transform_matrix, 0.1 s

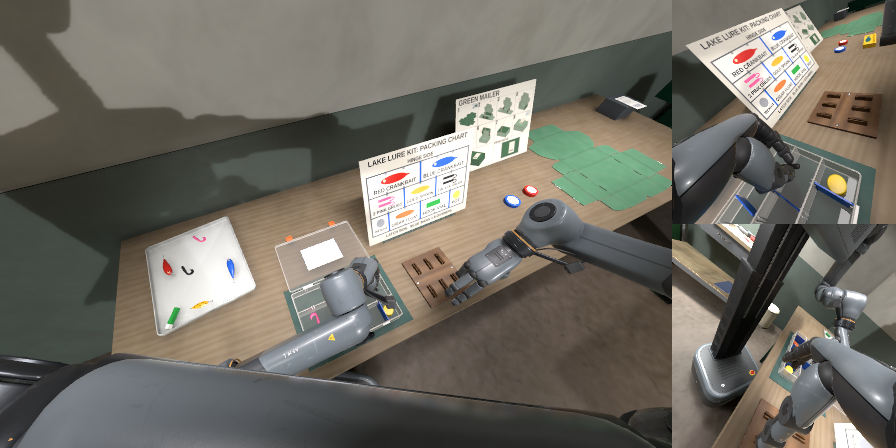R 377 -300 155, -6 5 -100, -50 86 7, 96, tips 17 -13 122, 29 105 124, 6 107 125, -13 40 66. L 382 -65 97, -6 -26 -97, -99 12 2, 0, tips 17 -37 123, 24 -55 124, 6 -44 70, -13 -41 63. Base. Head 6 54. Camera 123 7 729, 58 6 -81, 10 -99 0
right matrix: -0.864 -0.501 -0.056 0.377 -0.504 0.863 0.046 -0.300 0.025 0.068 -0.997 0.155; gripper: 0.096; thumb: 0.017 -0.013 0.122; index: 0.029 0.105 0.124; middle: 0.006 0.107 0.125; ring: -0.013 0.040 0.066
left matrix: -0.114 -0.992 -0.056 0.382 -0.959 0.125 -0.256 -0.065 0.261 0.025 -0.965 0.097; gripper: 0.000; thumb: 0.017 -0.037 0.123; index: 0.024 -0.055 0.124; middle: 0.006 -0.044 0.070; ring: -0.013 -0.041 0.063
base: 0.000 0.000 0.000
head: 0.105 0.946

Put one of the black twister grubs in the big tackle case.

right matrix: -0.864 -0.501 -0.056 0.376 -0.504 0.863 0.047 -0.300 0.025 0.068 -0.997 0.155; index: 0.030 0.106 0.123
left matrix: -0.122 -0.991 -0.059 0.380 -0.956 0.133 -0.261 -0.073 0.266 0.024 -0.964 0.087; thumb: 0.017 -0.038 0.123; index: 0.024 -0.054 0.124
